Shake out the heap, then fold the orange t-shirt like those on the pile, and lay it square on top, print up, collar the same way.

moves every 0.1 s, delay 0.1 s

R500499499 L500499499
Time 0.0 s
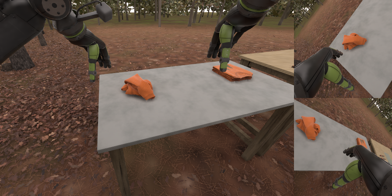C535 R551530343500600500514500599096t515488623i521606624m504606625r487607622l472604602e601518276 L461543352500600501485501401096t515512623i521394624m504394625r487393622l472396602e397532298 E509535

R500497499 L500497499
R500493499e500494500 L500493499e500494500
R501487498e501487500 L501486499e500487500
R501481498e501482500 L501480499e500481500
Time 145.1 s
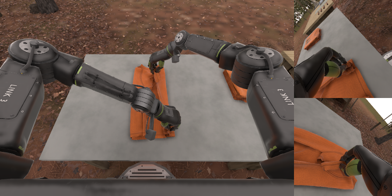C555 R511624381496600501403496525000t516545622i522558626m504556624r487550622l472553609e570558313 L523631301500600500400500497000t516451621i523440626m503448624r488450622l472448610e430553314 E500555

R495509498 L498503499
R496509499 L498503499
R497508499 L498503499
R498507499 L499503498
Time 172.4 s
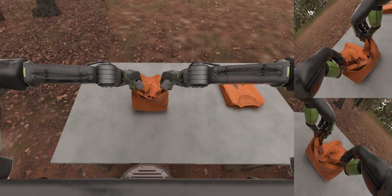C555 R521616348490599505460491591000t515552619i523556625m503557625r487553622l473554610e606548297 L489616348510599505459509409000t513451620i523443625m503439625r487446621l473444609e401553302 E500555

R500499528502500501500 L499499529502500499500
R500501528503501501500 L499501529
R500503527 L500503528502500499500
R500504526502500500500 L500504527
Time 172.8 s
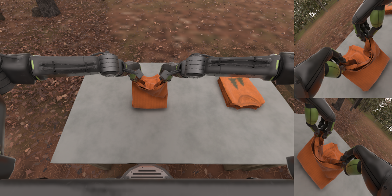C555 R521617361489599508461489591000t515552619i523556625m503557625r487553622l473554610e602549300 L489617361511599507459511410000t513450620i523443625m503439625r487446621l473444609e404554304 E500555

R500506525e487502509 L499505526502500500500
R500507524502500501500e487502509 L499506525502500499500
R500508523 L499508523502499499500
R500510521502500501500 L499510522502499499500
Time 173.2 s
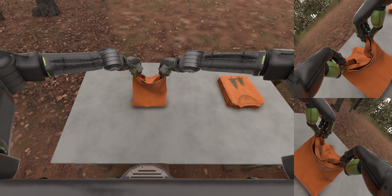C555 R521620372488599509461487591000t515552619i523556625m503557625r487553622l473554610e596550303 L488620372512599509459513410000t513450620i523443625m503439625r487446621l473444609e409556306 E500555

R500510520 L500510521502500500500e515505507
R500511519 L500511520502500500500e516505507
R501513517502501500500 L500512518e514507505
R500513516 L499513516e513509504
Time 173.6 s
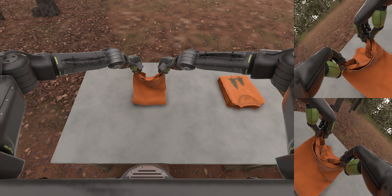C555 R521626381488599511461485591000t515552619i523556625m503557625r487553622l473554610e591553306 L489626382513599511459515410000t513450620i523443625m503439625r487446621l473444609e415558309 E500555

R500514513 L499514514501500499500e512510503
R500513512501500501500 L500513513502500499500e514509504
R500513511 L499514511
R500515509501500500500 L500514509501500500500
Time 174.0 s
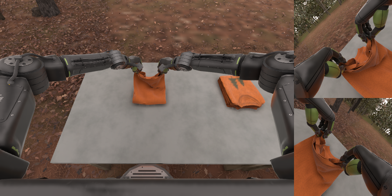C555 R521632387487598512461484591000t515552619i523556625m503557625r487553622l473554610e586557308 L489632388513598512459516410000t513450620i523443625m503439625r487446621l473444609e420562310 E500555

R500514508 L499514508
R500515506501500500500 L500514507501500500500
R500514505 L500514505
R500514504 L500514503
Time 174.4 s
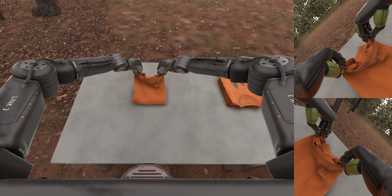C555 R521639390487598513461483590000t515552619i523556625m503557625r487553622l473554610e582562309 L489639392513598512459517410000t513450620i523443625m503439625r487446621l473444609e425566311 E500555

R500512503 L499513503
R500512501 L500512502
R499512500501500500500 L500512501501500500500
R500511500e490508502 L500511500
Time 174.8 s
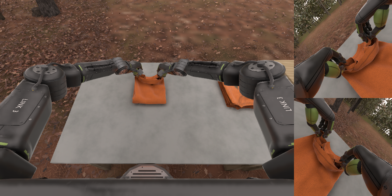C555 R521645392487598513461483590000t515552619i523556625m503557625r487553622l473554610e578566309 L489645393513598513459517410000t513450620i523443625m503439625r487446621l473444609e428570311 E500555

R500510499e490505502 L500510499
R499508498 L500508498
R499505498 L500504498
L500501497
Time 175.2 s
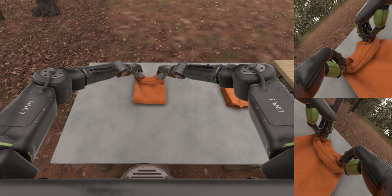C555 R521649392487598513461482590000t515552619i523556625m503557625r487553622l473554610e576568310 L489649394514598513459517410000t513450620i523443625m503439625r487446621l473444609e431573310 E500555

hold
R500498497
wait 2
R500498497 L500498497
R500498496
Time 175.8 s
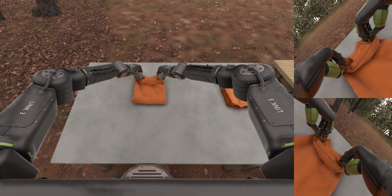C555 R521649392487598513461482590000t515552619i523556625m503557625r487553622l473554610e576568310 L489649394513598513459517410000t513450620i523443625m503439625r487446621l473444609e430573310 E500555

L500498497
hold
L500498497
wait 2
R499498497
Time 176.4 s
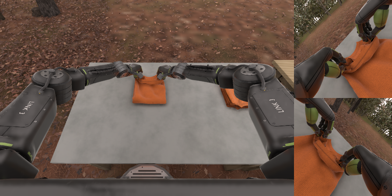C555 R521649392487598513461482590000t515552619i523556625m503557625r487553622l473554610e576568310 L488649393513598513459517410000t513450620i523443625m503439625r487446621l473444609e430573310 E500555

Re501502501 Le500501501
L500498497
R500498497e503504501 L500498497e497504501
Re504504501 Le496505501
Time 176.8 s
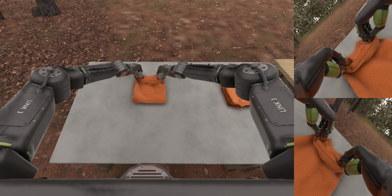C555 R521646392487598514461482590000t515552619i523556625m503557625r487553622l473554610e577566310 L489646394514598513459518410000t513450620i523443625m503439625r487446621l473444609e429570311 E500555

Re504506501 Le496507501
Re504506501 Le496506501
Re504506501 Le496508501
Re504507501 Le495509501
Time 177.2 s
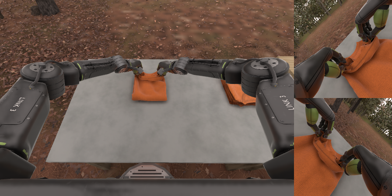C555 R521639392487598514461482590000t515552619i523556625m503557625r487553622l473554610e580562310 L489639393513598513459518410000t513450620i523443625m503439625r487446621l473444609e426566311 E500555

Re504508501 Le495509501
Re504508500 Le496509501
Re503508500 Le497509501
Re502508500 Le497509501
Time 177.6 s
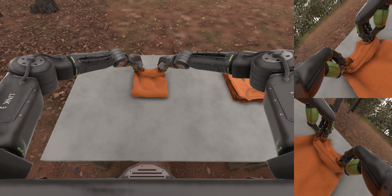C555 R521630392487598514461482590000t515552619i523556625m503557625r487553622l473554610e583556310 L488630393513598513459518410000t513450620i523443625m503439625r487446621l473444609e423561312 E500555

Re502509500 Le497509501
Re503509500 Le497511500
Re502509499 Le497510500
Re502510499 Le498510500
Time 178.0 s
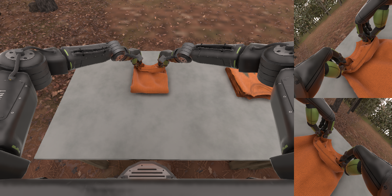C555 R521621392487598514461482590000t515552619i523556625m503557625r487553622l473554610e584550309 L489621393513598513459518410000t513450620i523443625m503439625r487446621l473444609e421556312 E500555

Re501509499 Le498509500
R499499499e501509499 L500499499e499509500
Re501510499 Le499510500
Re501508499 Le500508500
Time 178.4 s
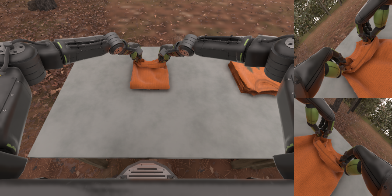C555 R521613392487598514461482590000t515552619i523556625m503557625r487553622l473554610e586546309 L488613393513598513459518410000t513450620i523443625m503439625r487446621l473444609e420551311 E500555

Re500506500 Le500506500
R500499499e499504500 L500499499500500499500e500504501
Re499504500 Le500505501
hold
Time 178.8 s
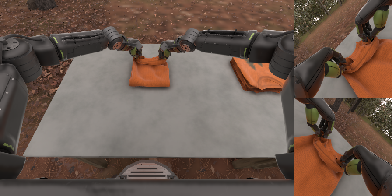C555 R521609392487598513461483590000t515552619i523556625m503557625r487553622l473554610e586543308 L488609393514598513459518410000t513450620i523443625m503439625r487446621l473444609e420549311 E500555

hold
hold
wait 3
L500499499
R500500500 L500500500
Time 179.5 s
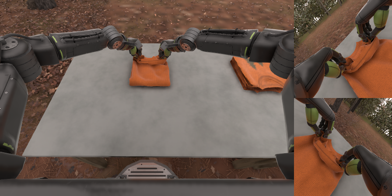C555 R521609392487598514461482590000t515552619i523556625m503557625r487553622l473554610e586543308 L488609394514598513459518410000t513450620i523443625m503439625r487446621l473444609e420549311 E500555

R500500502 L500500502
R499500504500500501500 L500500504
R499500504 L500500504
R500500504 L500501504500500501500
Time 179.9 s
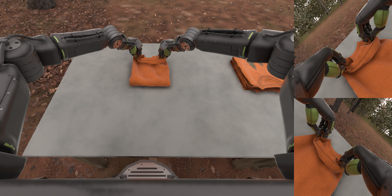C555 R521609394486598513461482590000t515552619i523556625m503557625r487553622l473554610e585544309 L488609395514598513459518410000t513450620i523443625m503439625r487446621l473444609e421550312 E500555

R500500504500500500500 L499501504
R500500504t506526483 L499500504t508471481i496522490
R499499503t504518489i497483493m501490496r500501500l500501500 L500499503t506479488i497517493m501510496l500499500
R500498503t501499500i498494498m501497499r500505500l500505500 L500499503t504499500i497506498m501505499r500496500l500496500
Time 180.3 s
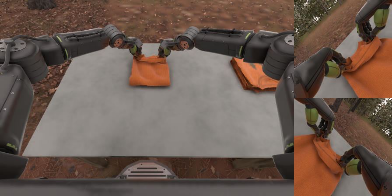C555 R521610396486598513461483590000t515552619i523556625m503557625r487553622l473554610e583546310 L488610398513598513459517410000t513451620i523443625m503439625r487446621l473444609e423551312 E500555

R500498503501500501500t500484504i499502500m501502500r500507500l500506500 L500499503501500499500t502513504i498498500m501502500r500494500l500494500
R500499502502500501500t501480505i498506501m501505501r500508500l499508500 L500498502502500499500t503518504i498495500m501499500r500492500l500492500
R500499502502500501500t501479504i498507500m501505500l500506500 L500497502503500499500t504519504i498494501m501498500
R500498502503500501500i499507500m500506500r500506500l500506500 L500497502503500499500t501512501i499494500m500495500r500495500l500495500
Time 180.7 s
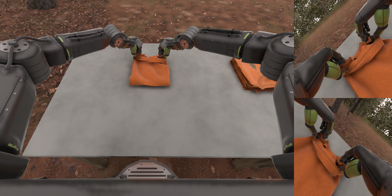C555 R521610398485598515461480590014t515533624i521561625m504561625r487561622l472563610e583547310 L489609399514598515459520411013t515467624i521439625m504439625r487438621l473436609e424552312 E500555

R500498502503500501500t500495500i500504500 L500498502503500499500t500504500l500497500
R500498502503500501500t500498500i500504500m500504500r500505500l500505500 L500498503503500499500t499502500i501496500m500495500r500496500l500495500
R500498503503500501500 L500498502503500499500r500497500
R500498503503500501500t500496500i500505500m500505500r500505500l500505500 L500498502503500499500t500504500i500495500m500495500r500495500l500495500
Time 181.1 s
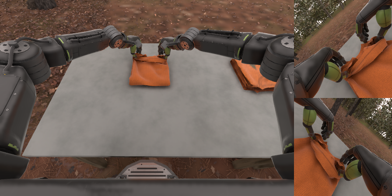C555 R521609400483597519461476589024t515527624i521566625m504566625r487567622l472569610e583547310 L489609401516597519460524412024t515473625i521434625m504433625r487434621l473431609e423552312 E500555

R499498503503500501500 L500498502503500499500
R500498503503500501500t500495500i500505500m500505500r500505500l500505500 L500498503502500498500t500504500i500496500m500496500r500495500l500496500
R500498503502500501500 L500499503502500498500t500504500i500497500m500497500l500497500
R500498504502500501500t500497500l500503500 L500499503502500499500i500497500m500497500r500497500l500497500
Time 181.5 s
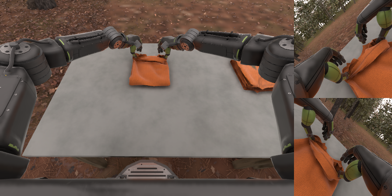C555 R521609402482596523462472588035t515522624i521572625m504572625r487572622l472574610e583548310 L489609403518596522460528413033t515477625i521429625m504429625r487428621l473426609e423553312 E500555

R499498505502500501500i500501500m500501500 L500499504502500500500
R500499505502500501500t500498500i500501500m500501500r500501500l500501500 L500498506502500499500t500502500i500498500l500498500
R500499507502500501500t500499500 L500498507502500499500i500499500r500499500l500499500
R500499509t500499500i500501500m500501500r500502500l500501500 L499498508502499499500i500499500m500499500r500499500l500499500
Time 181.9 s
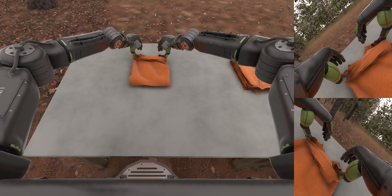C555 R521609405481595525462469587038t515520624i521573625m504573625r487574622l472575610e581550311 L489608406519595525460531413038t515480625i521427625m504427625r487426621l473424609e425555313 E500555

R500498509502501500500i500501500m500501500 L500499508502500499500
R500499508502501500500t500499500i500501500m500502500l500502500 L500499508t500501500i500499500m500499500r500499500l500499500
R499499508502500501500t500499500i500501500m500501500 L500499507502500500500m500499500
R500498507t500498500i500501500m500501500r500501500 L500498506t500502500i500499500m500499500r500499500l500499500
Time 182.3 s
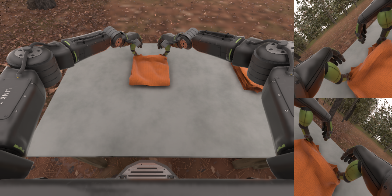C555 R521609410480594527463467587040t515520624i521574625m504575625r487575622l472577610e578553312 L489608410520594527461533414040t515480625i521426625m504426625r487425621l472423609e429557313 E500555

R500498504i500501500 L500498504m500499500r500499500l500499500
R499498502501500500500t500498500i500502500m500502500r500502500l500502500 L500498502t500502500i500498500m500498500r500498500l500498500
R500496500500500500500 L499497499
R501494498499500499500t500498500i500502500m500502500r500502500l500502500 L498494498499500500500t500502500i500498500m500498500r500498500l500498500
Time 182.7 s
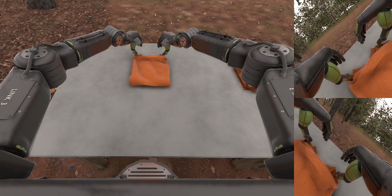C555 R521608411480594528463466586044t515518624i521576625m504576625r487577622l472579610e576554312 L489608412520594527461533414043t515482625i521424625m504424625r487424621l472422609e431557314 E500555

R502490496498500499500 L498490496498500501500
R503487495497500499500t500498500i500502500m500502500r500502500l501502500 L498487495497500501500t500502500i500498500m500498500r500498500l500498500
R504485495496500498500e499489501 L496485494496500502500
R504484495495500497500t501498500i500502500m500502500r500502500l500502500 L495483494495500502500t500502500i500498500m500498500r500498500l500498500e501486501
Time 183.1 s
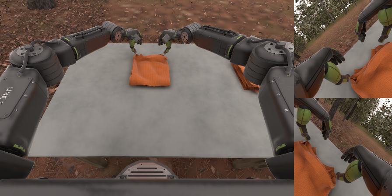C555 R522604410482595523462471588047t514516624i521578625m504578625r487579622l473581610e577551312 L487603411518596523460529413047t515484625i521422625m504422625r487422621l472420609e430554314 E500555

R503483495495500498500 L495483494495500502500e501487500
R503483494495500498500t500497500i500502500m500502500r500502500l500502500 L496483494495500502500t500503500i500498500m500498500r500498500l500498500
R504485495495500498500t500498500 L496486494495500502500r500498500l500498500
R503486496496500498500t500497500i500503500m500502500r500502500l500502500 L497486495496500502500t500502500i500498500m500498500r500497500l500498500
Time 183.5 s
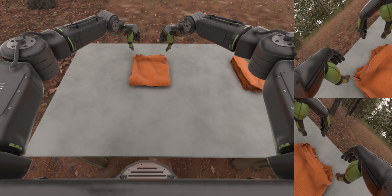C555 R524598408485598516461479590052t515513624i521580625m504580625r487581622l472583610e577546312 L485597409515598516459521411052t515487625i521420625m504420625r487419621l472417609e429549314 E500555

R502490496497500499500i500502500 L498490496497500502500i500498500
R501493497498500499500t500499500 L498493497498500501500l500499500
R501496498
L500498498
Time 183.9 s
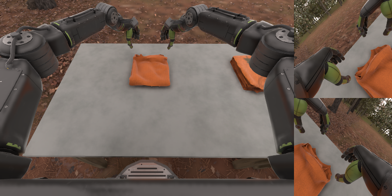C555 R525595408486598513461483591055t515512624i521582625m504581625r487582622l472584610e576545312 L485595408513598513459517410054t515488625i521418625m504419625r487417621l472416609e430548314 E500555

hold
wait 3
R500499499 L499499499
hold
hold
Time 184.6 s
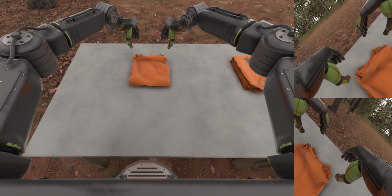C555 R525595408486598513461483590055t515512624i521582625m504581625r487582622l472584610e576545312 L484595408513598513459517410054t515488625i521418625m504419625r487417621l472416609e430548314 E500555

hold
R500500498m500501500r500501500 L501500498499499500500t500501500m500499500
R499501498499501500500t500499500i500501500l500501500 L501501498l500499500
R499503497497503500500 L501502497498498500500
R498504497496503500500 L500503497497496500500i500499500r500499500
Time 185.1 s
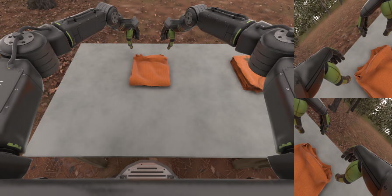C555 R525596407486598511463485592056t515511624i521582625m504582625r487583622l472585610e576545312 L485596408513599511461515409055t514488625i521418625m504418625r487417621l472415609e431548314 E500555

R498504496496504501500 L500504496495495499500
R498505495495505501500m500501500r500501500 L501506495495495499500t501501500m500499500
R497506495494505500500 L502507495494495499500
R497507496494506500500t500499500i500501500 L502507495494495500500t500501500i500499500
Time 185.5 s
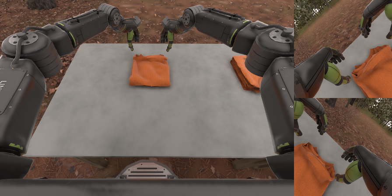C555 R524599406486599504469491595057t515511624i521582625m504583625r487583622l472585610e573545313 L485599406514599504468508406056t515489625i521417625m504417625r487417621l472415609e433548315 E500555

R497508495494506501500 L502507495494494500500
R497508495494506501500m500501500l500501500 L501507495494494499500t500501500m500499500r500499500l500499500
R498507495494505500500 L502507495494495499500
R498506496494505500500t500499500i500501500r500501500 L502506495494495499500t500501500
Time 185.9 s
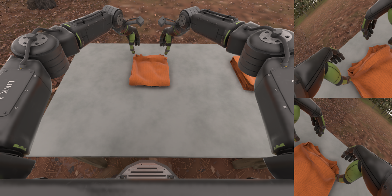C555 R523603404485599496478500597058t515510624i521583625m504584625r487583622l472586610e569546314 L486603405515599496476500403058t515490625i521417625m504416625r487416621l472414609e437549315 E500555

R497505496495504501500 L501506496495495500500
R498504496496504501500 L500505496496496500500t500501500i500499500
R499503497 L501503496
R499502497499501500500 L501501497499499500500
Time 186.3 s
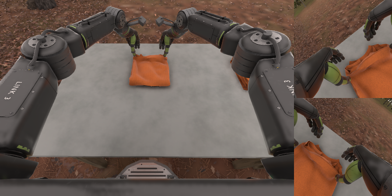C555 R522605403484598491483506598059t515510624i521584625m504584625r487584622l472586610e567548314 L487605403515598491481494402059t515490625i521416625m504416625r487416621l472414609e440550315 E500555

R500500498499501500500 L500500498499499500500
hold
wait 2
R500500498t500499500i500501500m500501500r501501500l500501500 L500500498
R500502498t500498500i500502500m500502500r501502500l500502500 L500502498
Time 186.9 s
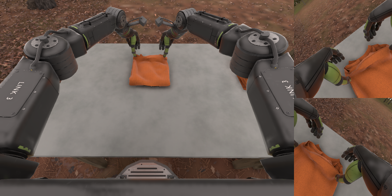C555 R522606403483598490484507598059t515510624i521584625m504584625r487584622l472586610e566548314 L487606403515598490482493402059t515490625i521416625m504416625r487416621l472414609e442551315 E500555

R500505499 L500505497
R500508499t500498500m500502500r500502500 L500507497
R500510499m500501500l501500500 L499510498
R501511499i500501500m500501500l501501500 L500511498
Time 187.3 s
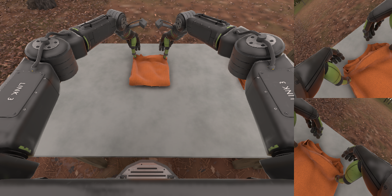C555 R522609403483598490484507598063t515508624i521586625m504586625r488586622l472588610e565550314 L487609403515598490482493402059t515490625i521416625m504416625r487416621l472414609e442553315 E500555

R501511499t500499500 L501511497
R500511499t500499500i500502500m500501500r500501500l500502499 L500511497
R500510499t500499500i500501500m500501500 L500510497
R500509499t500498500i500501500m500502500r500502500 L500509497
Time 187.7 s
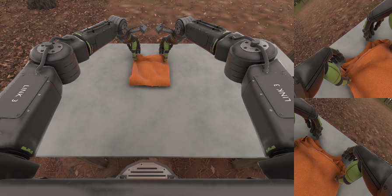C555 R522614404483598490484507598065t515507624i521587625m504587625r488587622l473588610e564554314 L487614403515598490482493402059t515490625i521416625m504416625r487416621l472414609e442556315 E500555

R500506499i500501500 L500506497
R500503499 L500503498
L500501498
hold
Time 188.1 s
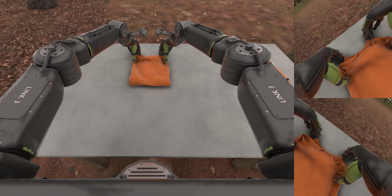C555 R522616404483598491484507598068t515505624i521588625m504587625r488588622l473587610e563555315 L487617403516598490482493402059t515490625i521416625m504416625r487416621l472414609e442557315 E500555

Rm500502501
Rr499502499
Rm500503501
hold
Rm500504501r500500501
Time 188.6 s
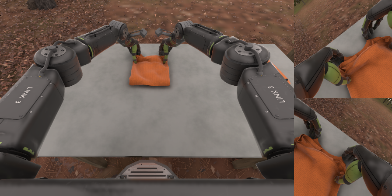C555 R522616405483598491484506598068t515505624i521588625m504586625r487590621l473587610e563555315 L487617403515598490482493402059t515490625i521416625m504416625r487416621l472414609e442557315 E500555

Rr500499501 L500500499m500499500
Rt500502500i500499500m500501501r500494500l499499499 L500501499i500501500m501500500r500504500l501504500
R500502497t501511500i500494500m500498500r500492500l499496499 L500501498t500491499i500505500m500502500r500506500l501506500
R500502496t501522499i500488500m500494500 Lt501480498i500510500m500505500
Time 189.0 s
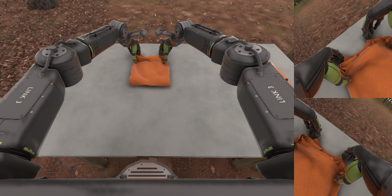C555 R522616405483598491484506599064t515508624i521586625m504587625r487585621l473584611e563555315 L487617403516598490482493402057t515489624i521417625m504416625r487419621l473418609e443557315 E500555

Rt502536493i499481498m500489498r500495500l500498499 L500501497t502467493i499517498m500510499r500503500l500503500
R500502496498500500500t503539488i499477496m500484498r500494500l500496499 L500501497499500500500t504458486i499524495m500516497r500505500l500505500
R500502496t502525492m500485499r500489500l500491500 Lt503472490m500514498r500509500l500508500
R500502495t500508498i500491499r500492500l499491500 L500500497t501489497i500510498r500509500l500509500
